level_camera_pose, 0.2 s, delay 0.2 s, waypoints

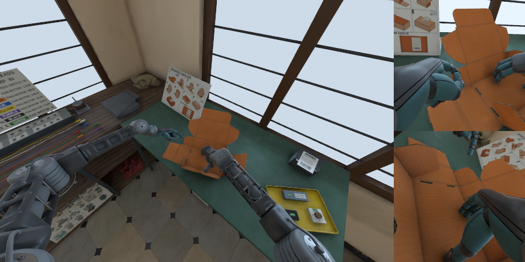R 63 708 376, 10 99 6, -48 -1 88, 80, tips 13 -1 124, 21 95 125, 4 94 125, -12 95 121. L -132 642 446, 46 81 -37, -53 -8 -84, 0, tips 33 -78 94, 29 -110 121, 5 -40 64, -10 -38 59. Base. Camera 725, 0 76 65, 100 0 0
R516677344510599506452499588080t500500500i500500500m500500500r500500500 L467660362546581463447492416000t500500500i500500500m500500500r500500500 B500500500

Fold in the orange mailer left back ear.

R517680343510599506452500588078t502503501i500497500 L467662363555574461457484411000t499499501 B499500500
